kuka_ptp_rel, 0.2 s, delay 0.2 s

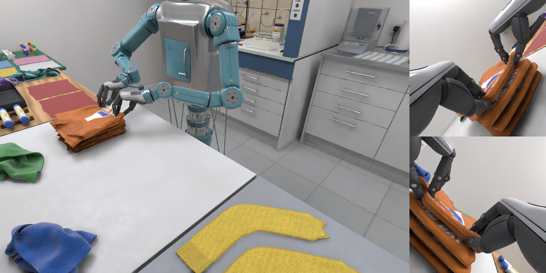R joints 49 37 -85 113 -35 -61 90, 513 -66 909, 64 16 -75, 72 21 66, 2, tips 14 34 125, 22 52 126, 4 51 127. L joints 17 28 -39 113 -2 -31 27, 503 61 908, 56 -28 -78, -65 44 -62, 3, tips 18 -33 125, 21 -51 126, 4 -51 126. Torso joints 329. Base. Camera 846 968 1364, -57 -62 -54, -73 68 0

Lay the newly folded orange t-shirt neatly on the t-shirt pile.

R: PTP_REL {A1 0.05, A2 0.16, A3 0.06, A4 0.19, A5 0.49, A6 0.04, A7 -0.16}
R: GRIP(0.0)
L: PTP_REL {A1 -0.15, A2 -0.10, A3 0.00, A4 0.08, A5 -0.17, A6 -0.03, A7 -0.02}
L: GRIP(0.0)
